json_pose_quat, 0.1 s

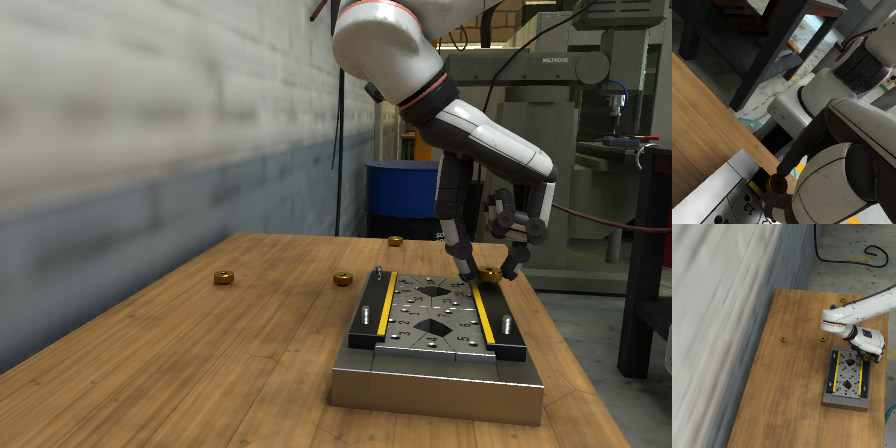R 438 13 75, -2 -1 -100, -97 -25 3, 12, tips 25 44 177, 22 91 178, 10 63 99, -14 58 89, -30 58 80. Base. Camera 520 618 243, 16 -97 -20, -99 -16 1
{"arm": {"position": [0.438, 0.013, 0.075], "rotation": [0.012, 0.791, -0.612, -0.007], "gripper": 0.012, "thumb": [0.025, 0.044, 0.177], "index": [0.022, 0.091, 0.178], "middle": [0.010, 0.063, 0.099], "ring": [-0.014, 0.058, 0.089], "little": [-0.030, 0.058, 0.080]}, "base": [0.000, 0.000, 0.000]}

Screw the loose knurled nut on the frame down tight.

{"arm": {"position": [0.438, 0.012, 0.076], "rotation": [0.012, 0.791, -0.612, -0.006], "gripper": 0.013, "thumb": [0.014, 0.044, 0.177], "index": [0.033, 0.091, 0.179], "middle": [0.009, 0.063, 0.099]}}
